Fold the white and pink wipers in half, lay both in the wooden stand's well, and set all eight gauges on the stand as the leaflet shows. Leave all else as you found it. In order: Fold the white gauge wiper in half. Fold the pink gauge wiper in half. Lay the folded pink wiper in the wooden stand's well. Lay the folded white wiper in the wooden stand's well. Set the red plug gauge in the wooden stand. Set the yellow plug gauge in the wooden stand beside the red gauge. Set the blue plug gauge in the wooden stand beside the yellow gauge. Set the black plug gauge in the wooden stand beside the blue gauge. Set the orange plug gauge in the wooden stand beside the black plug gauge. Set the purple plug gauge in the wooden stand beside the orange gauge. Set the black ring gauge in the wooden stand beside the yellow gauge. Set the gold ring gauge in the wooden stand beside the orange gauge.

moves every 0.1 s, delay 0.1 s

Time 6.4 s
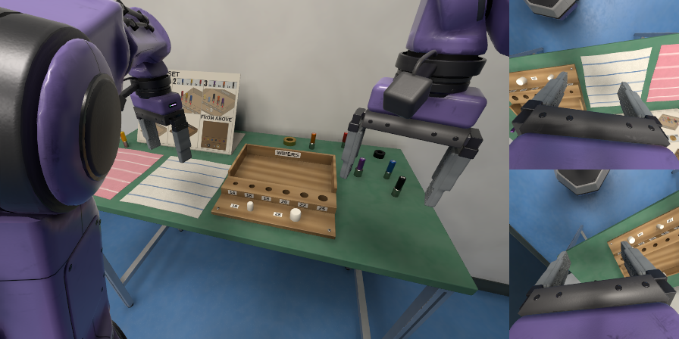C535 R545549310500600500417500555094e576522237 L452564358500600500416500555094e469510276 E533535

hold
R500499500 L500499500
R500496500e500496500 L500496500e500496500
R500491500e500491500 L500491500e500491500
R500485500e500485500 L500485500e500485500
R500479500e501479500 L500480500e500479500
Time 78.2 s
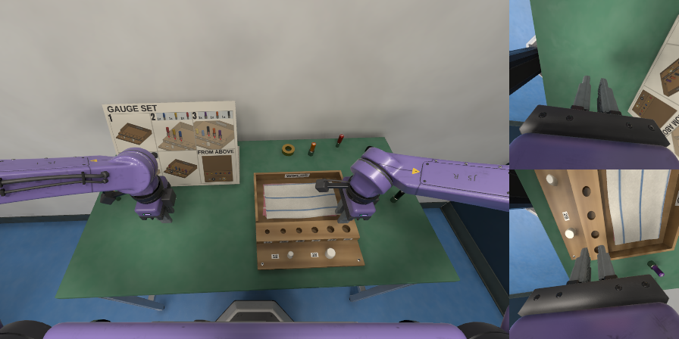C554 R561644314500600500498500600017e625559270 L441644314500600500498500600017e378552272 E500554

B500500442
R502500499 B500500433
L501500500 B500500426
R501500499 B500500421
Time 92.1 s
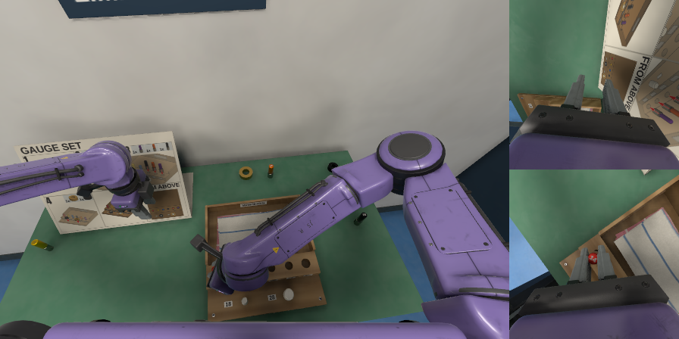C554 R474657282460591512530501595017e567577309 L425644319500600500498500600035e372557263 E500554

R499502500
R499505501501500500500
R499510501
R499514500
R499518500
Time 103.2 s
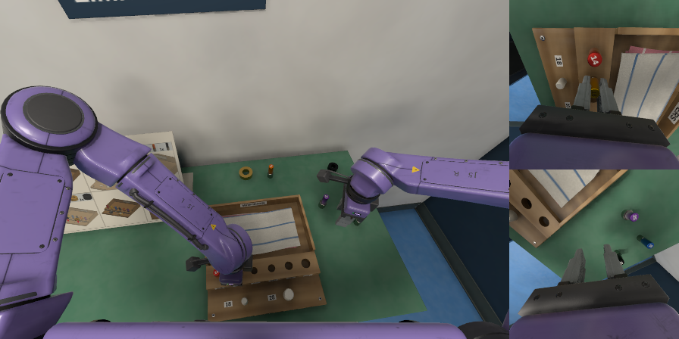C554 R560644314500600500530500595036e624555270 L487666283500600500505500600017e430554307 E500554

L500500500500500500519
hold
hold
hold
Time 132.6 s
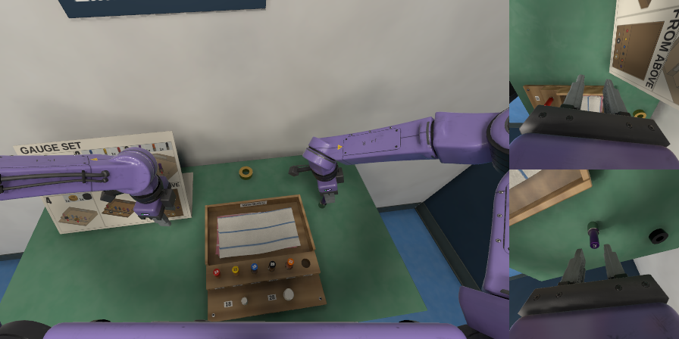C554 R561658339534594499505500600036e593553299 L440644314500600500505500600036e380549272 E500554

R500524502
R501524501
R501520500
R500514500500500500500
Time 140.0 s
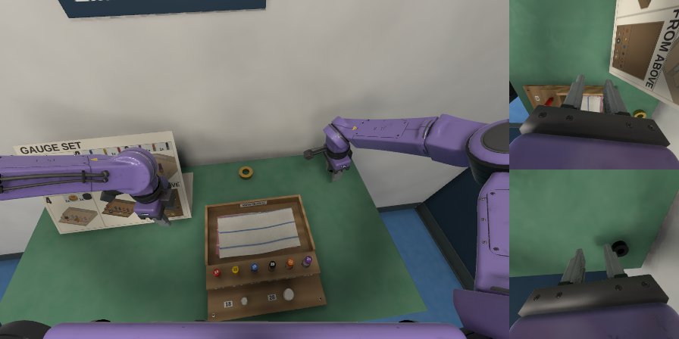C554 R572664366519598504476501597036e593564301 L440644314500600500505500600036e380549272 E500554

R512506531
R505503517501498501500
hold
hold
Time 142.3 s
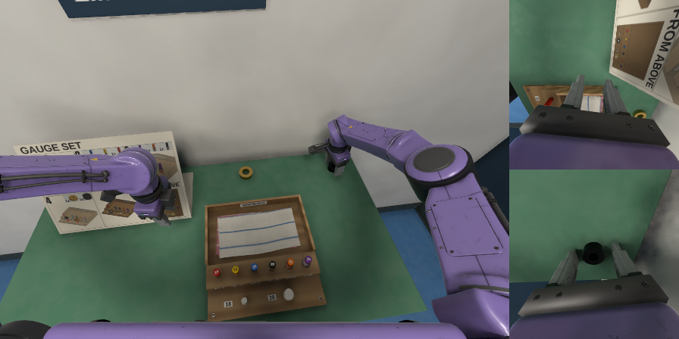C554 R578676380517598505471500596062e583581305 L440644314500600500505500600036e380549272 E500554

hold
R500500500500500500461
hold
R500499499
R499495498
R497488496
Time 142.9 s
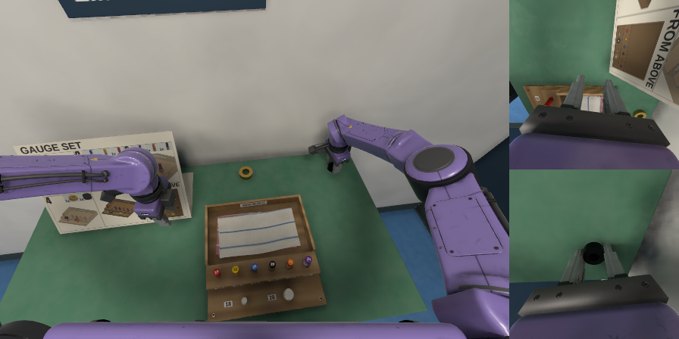C554 R578676380517598505471500596037e583581305 L440644314500600500505500600036e380549272 E500554

R493478491500501500500
R487469483500502500500
R479467470500506500500
R471470459500511500500
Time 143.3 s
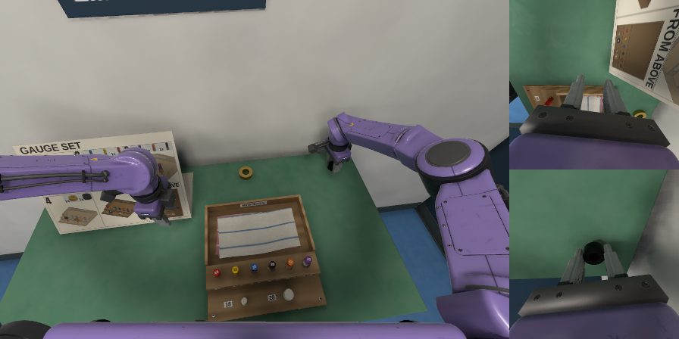C554 R576673379517598505471500596037e586576305 L440644314500600500505500600036e380549272 E500554

R464477449499517500500
R460483443499521500500
R458487440499524500500
R457489438499525500500
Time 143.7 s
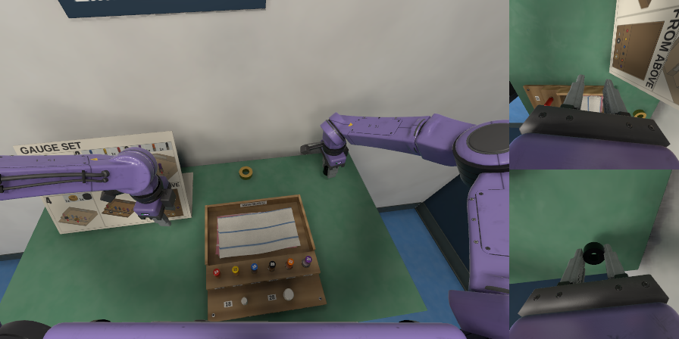C554 R568664367517598504482499598037e592564302 L440644314500600500505500600036e380549272 E500554

R456489438499525500500
R456489438499525500500
R456489438499526500500
R456489438500526500500
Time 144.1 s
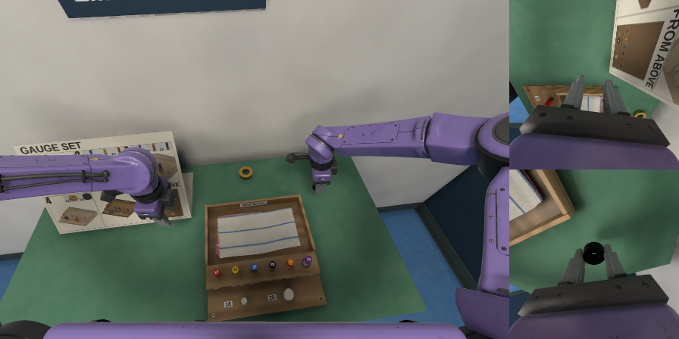C554 R553660346518598499511500599037e593557300 L440644314500600500505500600036e380549272 E500554

R456489438500526500500
R455490437499526500500
R455490437499525500500
R455490438499525500500
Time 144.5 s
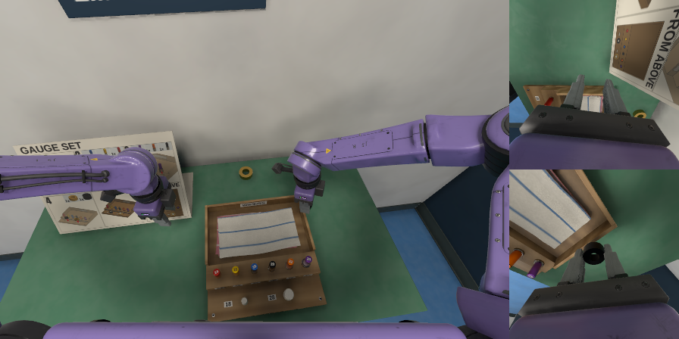C554 R539657327517598494538499593037e591554300 L440644314500600500505500600036e380549272 E500554

R455489438500525500500
R455489438500525500500
R456489438499526500500
R456490438499526501500
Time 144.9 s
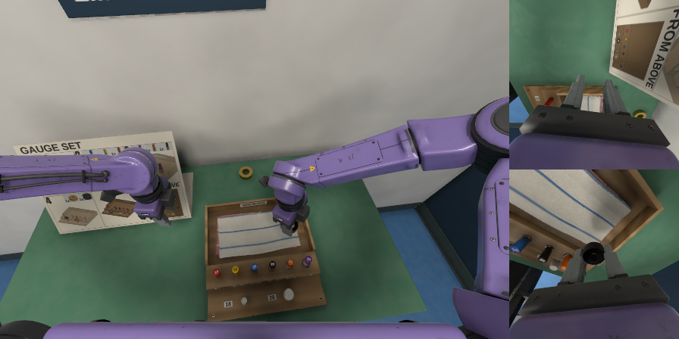C554 R525654308515598490561499579037e587554302 L440644314500600500505500600036e380549272 E500554

R456490439499525501500
R455489439500525501500
R455489439499525500500
R455490439499525500500
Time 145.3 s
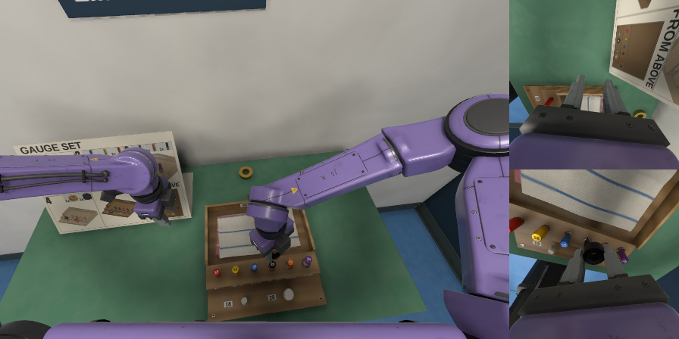C554 R512650290511598486580499560037e579556305 L440644314500600500505500600036e380549272 E500554

R458494443499523500500
R463501449499521501500
R473513463500515501500
R483525476500510501500
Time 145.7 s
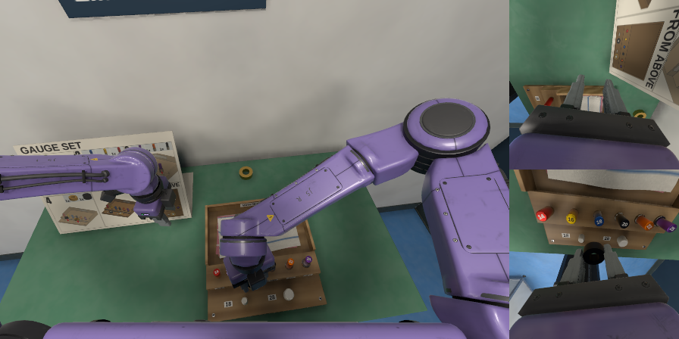C554 R500648274508598484591499541037e566560308 L441644314500600500505500600036e380549272 E500554

R491535488
R496539495
R499535499
R500527500
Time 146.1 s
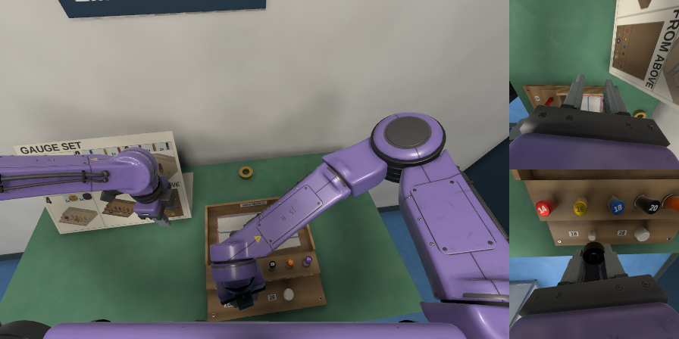C554 R494657266506598483595500530037e559568309 L441644314500600500505500600036e380549272 E500554

R500516500
hold
hold
hold
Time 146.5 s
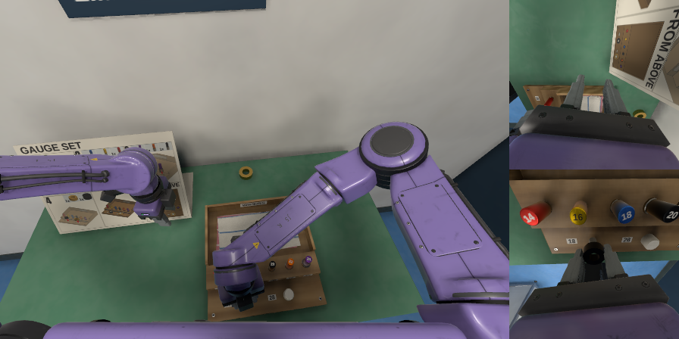C554 R494664266505598483595500530037e558572309 L441644314500600500505500600036e380549272 E500554

hold
R500502500
R499504500
R499509499e495503500
R499514499e493506499
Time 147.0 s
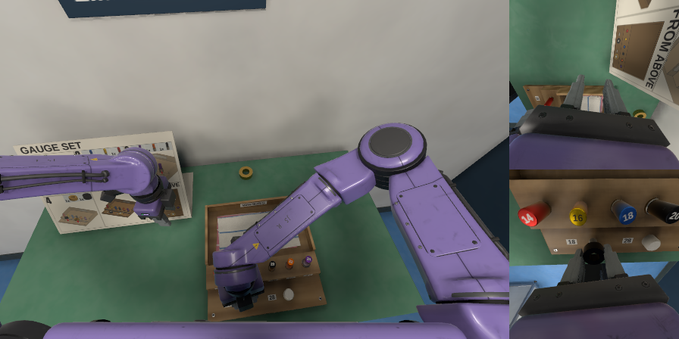C554 R494665266505598483595500530037e558572309 L440644314500600500505500600036e380549272 E500554

R499518500
R499520500
R500517500
R500513500
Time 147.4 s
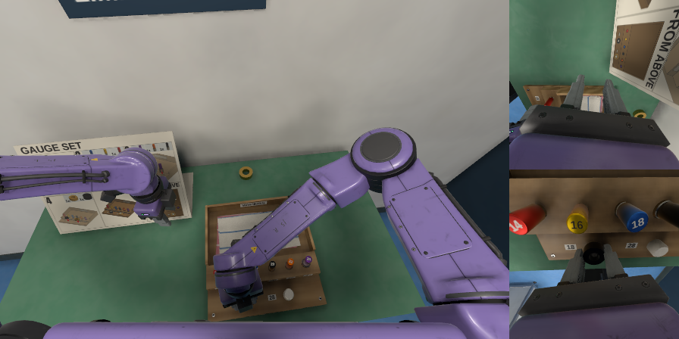C554 R494671266506598483595500530037e556575309 L441644314500600500505500600036e380549272 E500554

hold
hold
hold
hold
R500501501500500500514 L500500500500500500540
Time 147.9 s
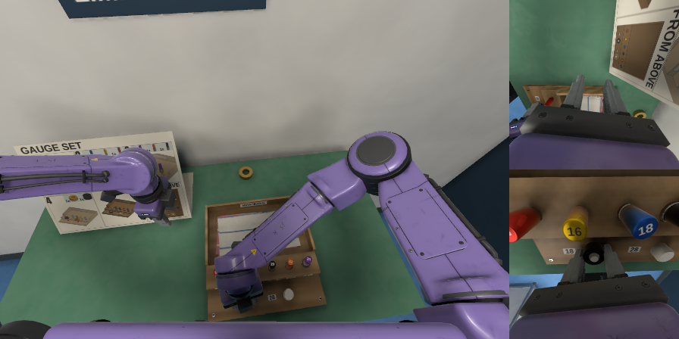C554 R494673266505598483595500530037e555577309 L441644314500600500505500600036e380549272 E500554

R500501501500500500513
hold
hold
R500496499 L502497502
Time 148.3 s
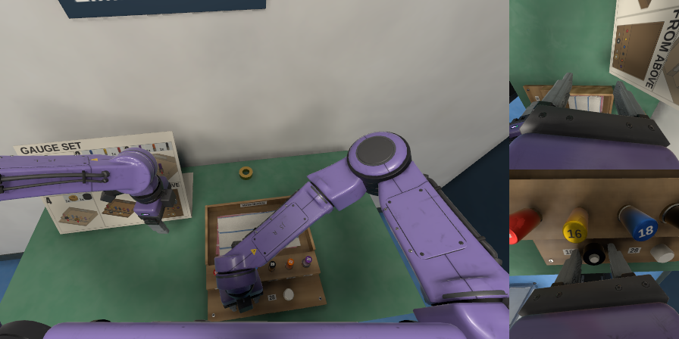C554 R494674266505598483595500530050e555577309 L440644314500600500505500600076e380549272 E500554

R500490499 L504492505
R500479500 L510483511
R500466500 L516474518
R504457502 L525472528500499499500e521484519
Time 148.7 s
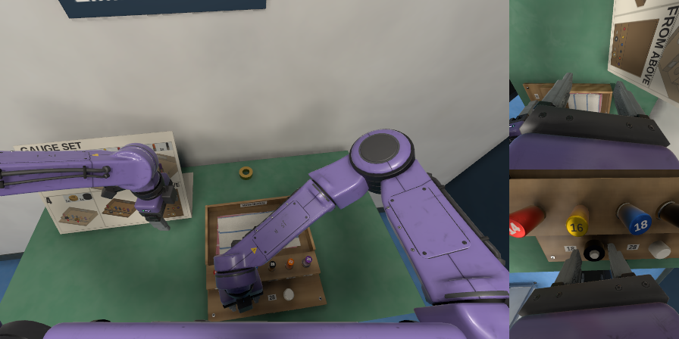C554 R494670266505598483595500530050e556576309 L442641316500600500505500600076e381548273 E500554

R509454505 L534476538500498498500e528486528
R521460512501500500500 L541485546500497496500e536492537
R535470521502500500500 L547495553500496495500e542498543
R547480529502500501500 L551502557500495494500e547505545
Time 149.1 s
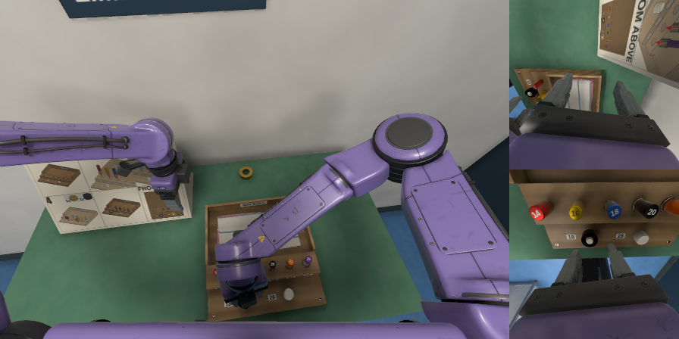C554 R496658267505599484595500530050e561567309 L450635326501600500503500600076e389543281 E500554

R556486535503500501500 L554506559500494494500e549512544
R559490538503500501500 L555507559501494494500e550517541
R560491540504500501500 L555507559501494494500e551521537
R559492541504500500500 L554507559502494493500e552525534
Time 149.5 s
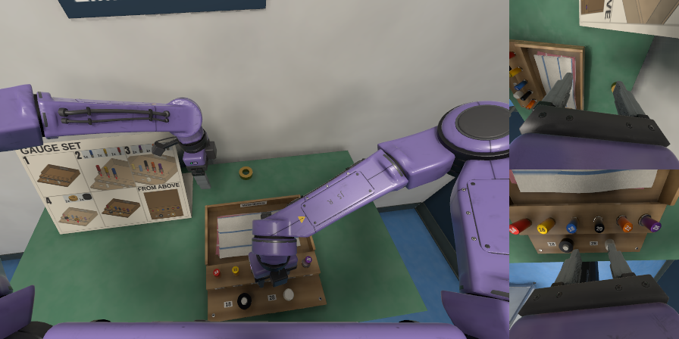C554 R511652277504599487595501530050e580559305 L466635343507600499497501600076e404545294 E500554

R559492541504500500500 L553507560502494493500e553529530
R560492541504500500500 L550509557502494494500
R561492539503500501500 L545514552502495495500
R563492536503500501500 L536522541501496496500
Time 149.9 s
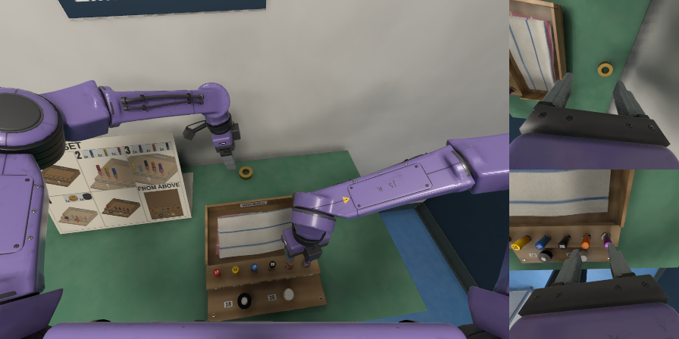C554 R529650290503600491596500530050e601553295 L482637361513599500491501600076e421553305 E500554

R565492533504500501500 L524532527501497497500
R566491531504500500500 L513541515
R566491530504500500500 L504547507
R564492530504500500500 L500549503
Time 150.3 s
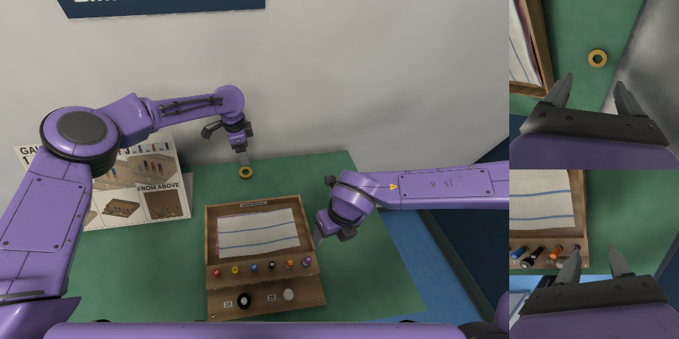C554 R551647302500600495596501530050e617552278 L492647372517599501488501599076e433564309 E500554

R562493531504500500500 L498550502
R555494529 L499544501
R543495523502500499500 L499535500
R529497516 L499523500e502516499
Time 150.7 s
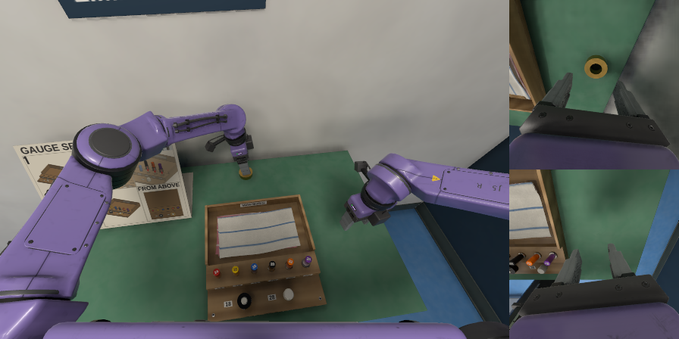C554 R570644311499600499596501530050e628557262 L492662373517599501487501599076e437573310 E500554

R516498509501500499500e503502493
hold
L499501500
hold
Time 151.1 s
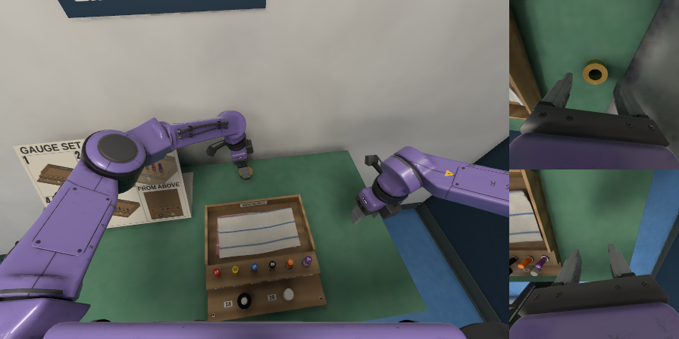C554 R575644314500600500596500530050e630559257 L492666373517599502487500599076e439577309 E500554

hold
hold
L500505501
L500510501
L500520501
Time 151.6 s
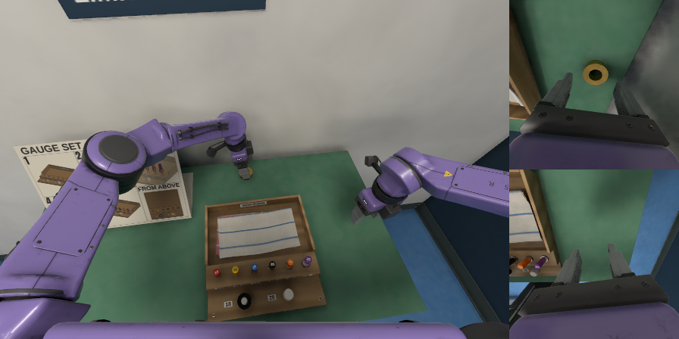C554 R575644314500600500596500529050e630558258 L492667373517599502487500599076e439577309 E500554

L500525501
L501526500
L500520501
L500512500
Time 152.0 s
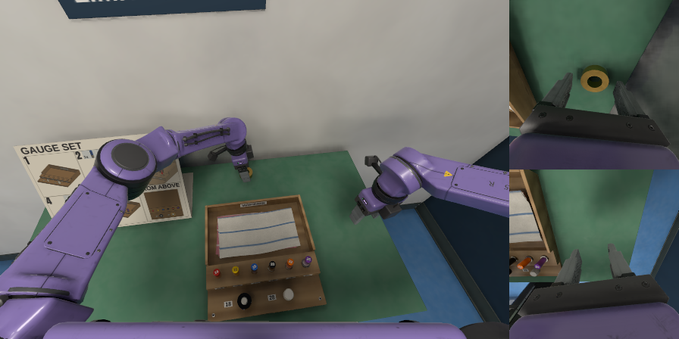C554 R575644314500600500596500529050e630558258 L492673373517599502487501599076e442582309 E500554

L500506500
hold
hold
hold
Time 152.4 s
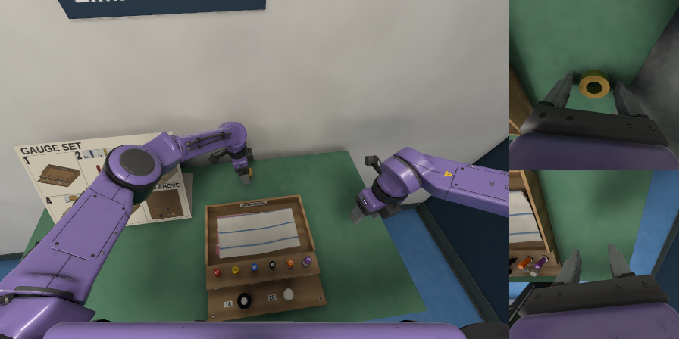C554 R575644314500600500596500529050e630558258 L492677373517599502487500599076e443585308 E500554

L500500500501500500460
L500499500500500500460
L500499500500500500460
L500499500500500500490
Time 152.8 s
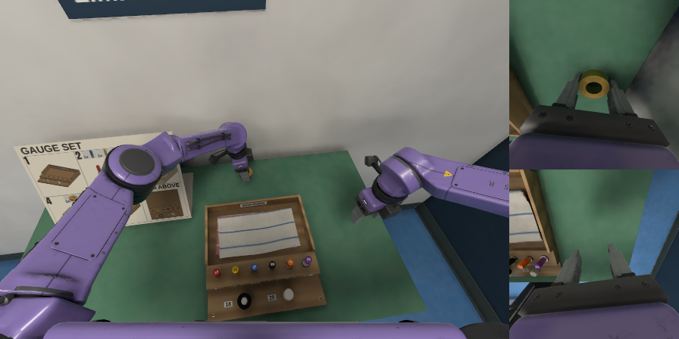C554 R575644314500600500596500529050e630558258 L492677373517599502487500599051e443585308 E500554

L500498500500500500490
L500493500500500500490
L500486500e492491501
L500472500e487481502
L500459498e483471503
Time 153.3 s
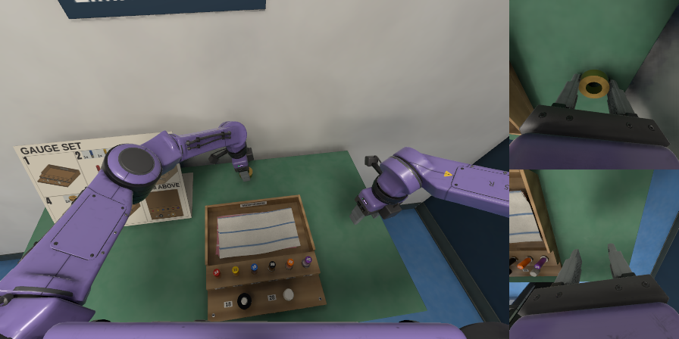C554 R575644314500600500596500529050e630558258 L492675373517599502487500599051e442584309 E500554

L502452492500503499500e479464503
L505453482500507500500e478462501
L510464467500513500500
L515476452500518500500
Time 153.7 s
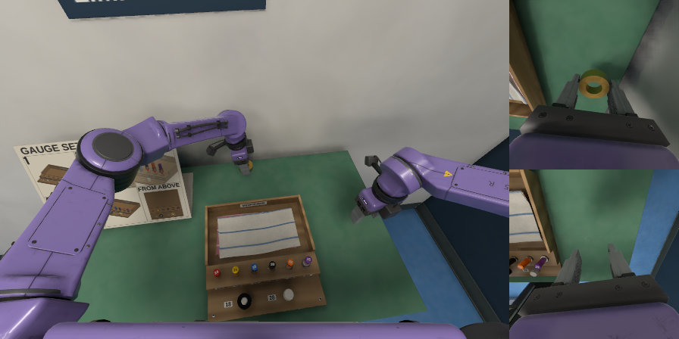C554 R575644314500600500596500529050e630558258 L493663371517598502489500599051e437574309 E500554

L519486441499523500500
L520492434499525500500
L521493431499527500500e488481496
L521494430499527500500e493484497
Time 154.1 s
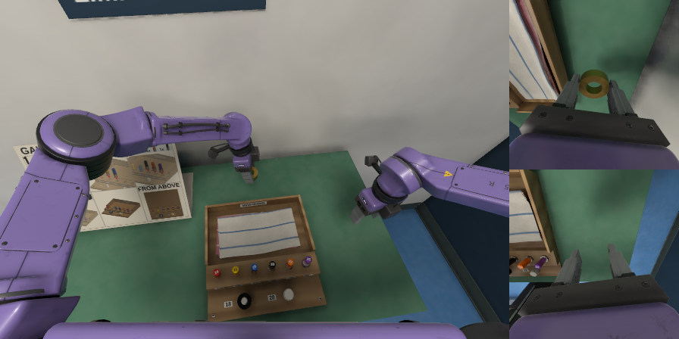C554 R575644314500600500596500530050e630558258 L497657358517599500507499600052e431564309 E500554

L521495430499527500500e495487497
L521495430500527500500e501488498
L522495430500527500500
L521494430500527500500
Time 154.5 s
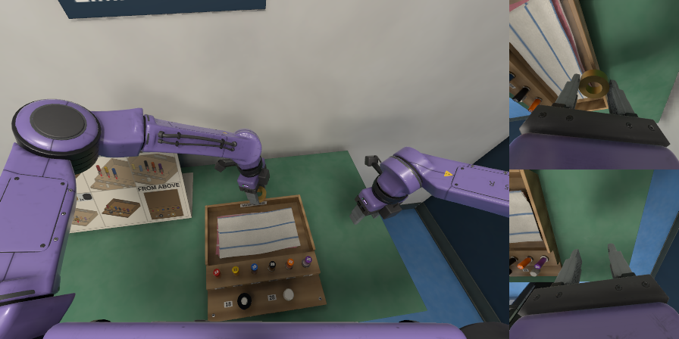C554 R575644314500600500596500529050e630558258 L504655335516599494538500593052e429560308 E500554

L521494430499527500500
L521495431499527500500e516493500
L521495431499527500500e520495500
L520495431500527500500e523496500
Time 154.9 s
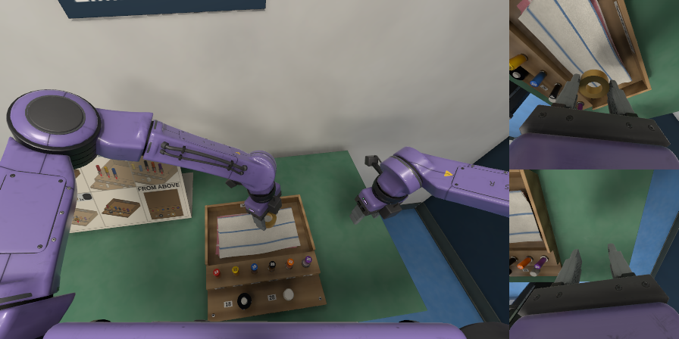C554 R575644314500600500596500529050e630558258 L510653316514599490560499580052e432556307 E500554

L520495431500526500500e526497500
L520494432500526500500
L520495433499526500500
L519497435499526500500
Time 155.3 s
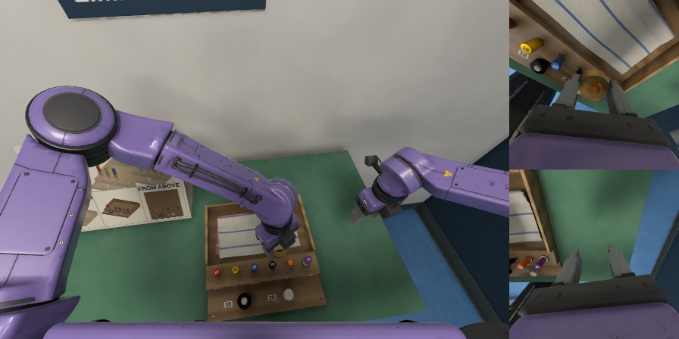C554 R575644314500600500596500529050e630558258 L517652292510599487582500557052e440555307 E500554

L516504444500522500500e535506497
L513514455500517500500
L508526471500511500500
L504533484
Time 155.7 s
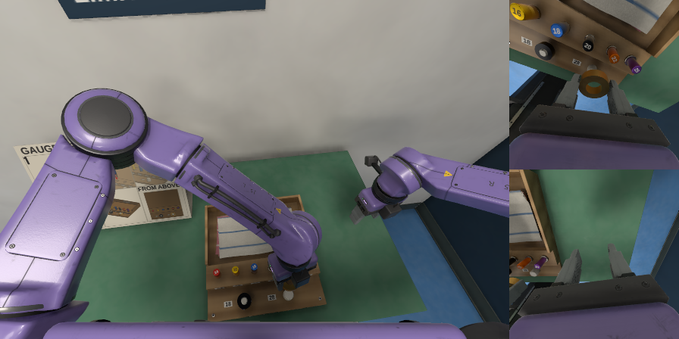C554 R575644314500600500596500529050e629558258 L522652275506599485593500537052e451555306 E500554

L501532494
L500526498
L500516500
hold
